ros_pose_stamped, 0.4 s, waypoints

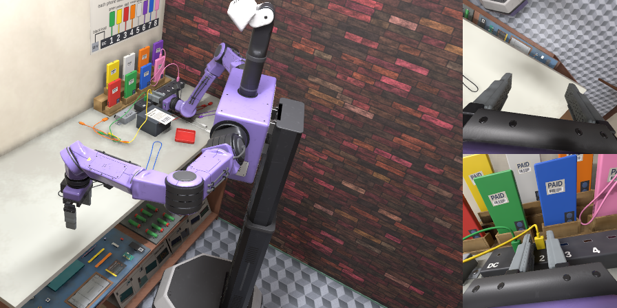R 512 -565 52, 94 -34 -6, -34 -94 0, 25. L 450 420 199, 0 0 -100, 0 100 0, 94. Base. Camera 32 1331 1215, 2 -80 -59, -97 -15 18
right_pose: {position: {x: 0.5116, y: -0.5645, z: 0.0521}, orientation: {x: 0.718, y: -0.127, z: 0.674, w: 0.118}}
right_gripper: {position: 0.0250}
left_pose: {position: {x: 0.4498, y: 0.4201, z: 0.1995}, orientation: {x: 0.000, y: -1.000, z: 0.000, w: 0.000}}
left_gripper: {position: 0.0940}
base: {forward: 0.0000, left: 0.0000, turn_left: 0.000}

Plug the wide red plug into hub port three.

right_pose: {position: {x: 0.4804, y: -0.5611, z: 0.0571}, orientation: {x: 0.718, y: -0.125, z: 0.673, w: 0.122}}
left_pose: {position: {x: 0.4501, y: 0.4201, z: 0.1994}, orientation: {x: 0.000, y: -1.000, z: 0.000, w: 0.000}}
base: {forward: 0.0001, left: 0.0000, turn_left: 0.000}
